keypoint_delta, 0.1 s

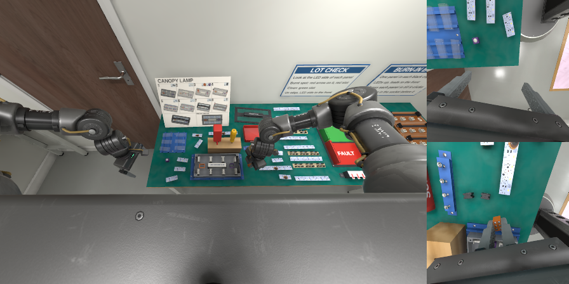R 200 726 263, -1 100 1, 35 1 -94, 15. L -351 639 234, 0 100 0, -26 0 -97, 110. Base. Camera 782, 0 88 48, 100 0 0

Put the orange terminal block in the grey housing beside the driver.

R468477501506500494500499504 L499500500 B500500500
